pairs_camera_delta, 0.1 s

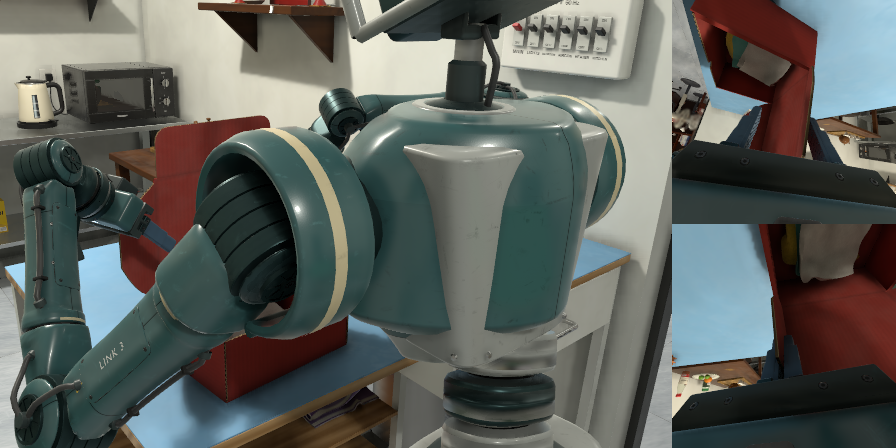R -83 -39 1119, -44 67 60, -64 24 -73, 3. L -281 21 932, 34 43 83, -87 -20 46, 62. Base. Camera 570, 3 -94 -33

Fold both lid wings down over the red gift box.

R: position x=-4 y=+2 z=-4 rotation rx=-0.6 ry=+4.3 rz=+1.2 grip=+2 | L: position x=+7 y=+0 z=+1 rotation rx=+1.8 ry=+4.2 rz=+0.3 grip=-1 | base forward=+0 left=+0 turn_left=+0.0
